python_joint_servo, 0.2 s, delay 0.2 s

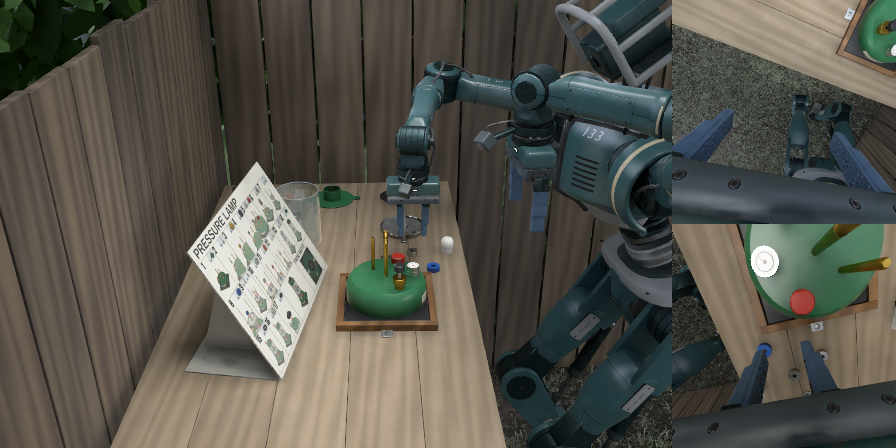R joints 100 24 -101 97 -82 83 -11, 449 -63 130, 0 -1 -100, 99 -13 0, 39. L joints -8 126 37 119 -46 93 -135, 314 273 332, 0 0 -100, 0 -100 0, 110. Torso joints 351. Base. Camera 690 1368 881, -5 -89 -45, -100 7 -4
right.servo_j([1.751, 0.419, -1.759, 1.698, -1.426, 1.447, -0.188])
right.gripper.move(0.039)
left.servo_j([-0.138, 2.194, 0.647, 2.082, -0.811, 1.615, -2.360])
left.gripper.move(0.110)
torso.move(0.351)
base.move(0.000, 0.000, 0.000)

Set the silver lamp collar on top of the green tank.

right.servo_j([1.750, 0.420, -1.759, 1.699, -1.426, 1.446, -0.189])
left.servo_j([-0.138, 2.196, 0.648, 2.082, -0.810, 1.614, -2.359])
base.move(-0.007, -0.053, 0.127)
